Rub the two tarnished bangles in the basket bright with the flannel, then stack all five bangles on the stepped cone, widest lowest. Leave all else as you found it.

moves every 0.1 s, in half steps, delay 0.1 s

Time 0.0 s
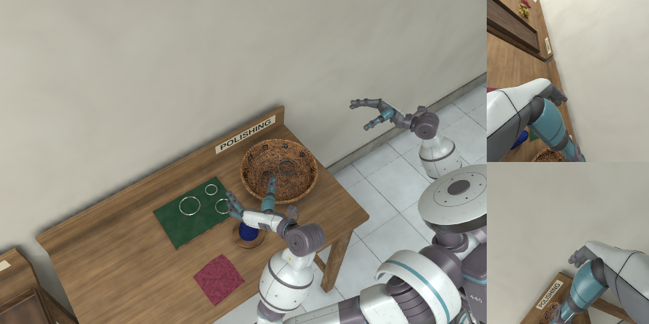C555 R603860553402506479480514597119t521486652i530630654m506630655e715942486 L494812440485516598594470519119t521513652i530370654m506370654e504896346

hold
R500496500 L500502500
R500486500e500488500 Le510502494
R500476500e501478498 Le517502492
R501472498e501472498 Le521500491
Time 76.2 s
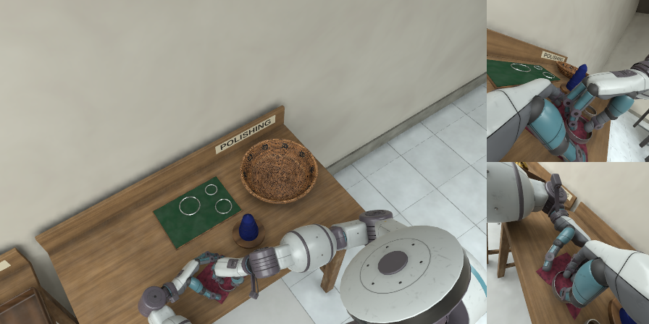C555 R471899402495600503406494534022t522537653i530580654m506580654e603872437 L463901403585553500494511401118t524508652i530370654m505369654e477890288

R499508473i500507501e494508490
R499508551t501485501m500509503e521484520
R500508531t501485502m500509503e512492509 Lm497501501
R501508451i501507502m500509503e483520477
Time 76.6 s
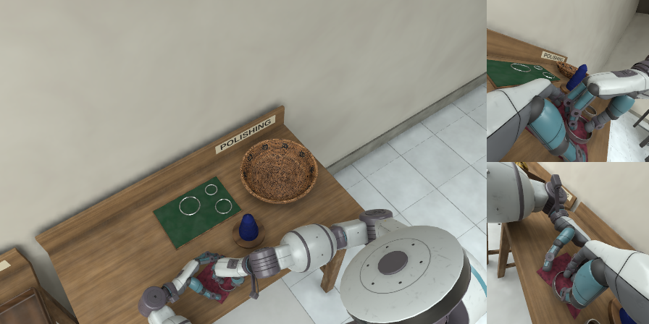C555 R471899402495600503406494534024t521537652i530581654m506581654e603872437 L463901403585553500494511401118t524508652i530370654m505369654e477890288

R499510473t501484503e493510488
R499510551m499509503e519484522
R500510529t500483503e512492509 Lt492499500m497501500
R501510451m499510502e484520475
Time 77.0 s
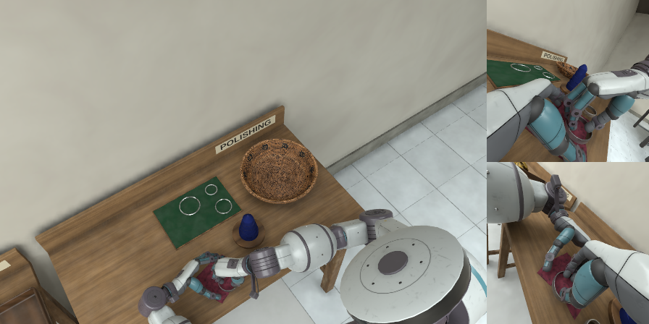C555 R471899402495600503406494534024t522537653i530581655m506581655e603872437 L463901403585553500494511401118t524508652i530370654m505369655e477890288

R499510475t500482502i501508501m499510502e493510488
R499510551t501481502e519486522
R500510529e512494509 Lm497500500
R501510449t500481502m498511503e484520475 Lt492500499
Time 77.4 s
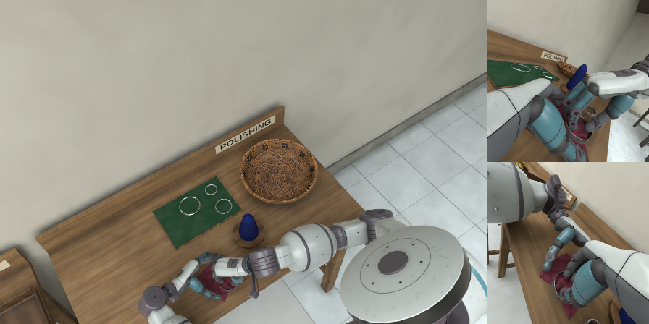C555 R471899402495600502406494534024t521536653i530580654m506581654e603872437 L463901403585553500494511401118t524507652i530370654m505369655e477890288

R499510475i501509502e493510488 Lm497501500
R499510551t501480502e521484522
R500510529i501510502e512492509 Lm497501500
R501510451t501479502m498512503e484518475
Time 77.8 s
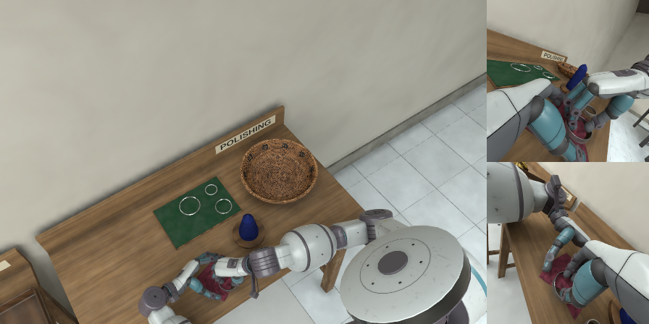C555 R471899402495600502406494534024t521536653i530580654m506581654e603872437 L463901403585553500494511401118t524507652i530370654m505368654e477890288

R499510475e493510488
R498510553t501478502i501510502e521484522
R500510554
R502510494t501477502i501511502 Lm498502501
